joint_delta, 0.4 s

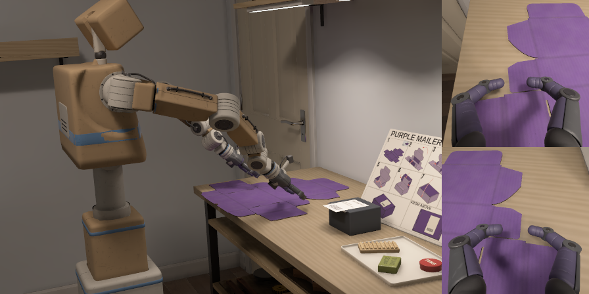R joints 78 13 -126 60 -15 -23 -135, 627 -172 874, 70 13 -70, 9 -99 -9, 40, tips 0 -29 130, 0 28 131. L joints 78 13 -125 61 -17 -25 -134, 622 168 876, 70 -11 -70, -8 -99 8, 35, tips 0 26 130, 0 -26 131. Torso joints 586. Base. Camera -340 -1933 1458, 36 91 -19, 93 -37 -6

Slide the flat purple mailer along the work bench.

R447464490417532522489501t500500501i500500500 L451474486427538521486500t500500500i500500501 B500500500
